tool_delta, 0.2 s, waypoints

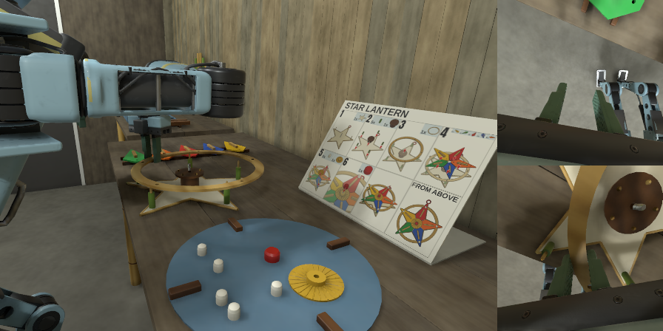R -269 243 824, 1 100 -1, 92 -2 -40, 22. L -569 184 1023, -1 100 -1, 57 0 -82, 40. Base. Camera 338, 1 30 95, 100 -3 0

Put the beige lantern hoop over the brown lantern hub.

R534453504500501499478 L500500500500500500500 B500500500
